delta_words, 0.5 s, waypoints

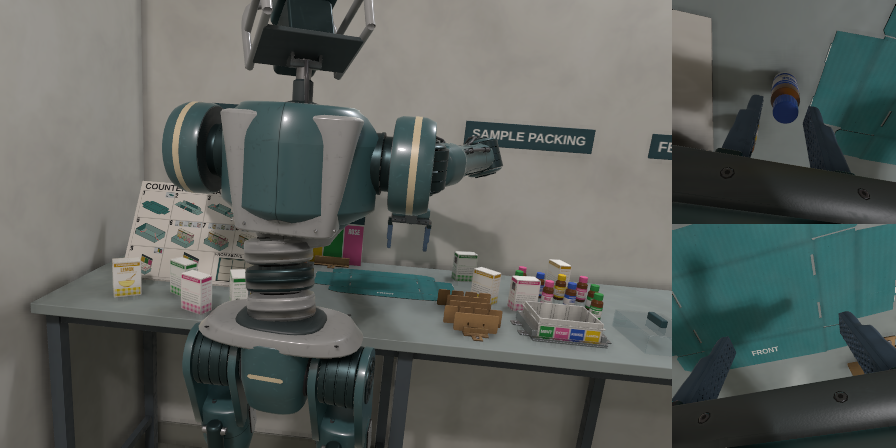R 243 352 1378, -1 100 0, 100 1 -8, 98. L -76 399 1388, 0 100 -1, 100 0 -8, 39. Base. Camera 482, 2 21 98, 100 -7 0

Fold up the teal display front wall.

R right 0 tipaway 0 L right 58 up 60 near 48 tipnear 4 ccw 11 close 39 B500500500
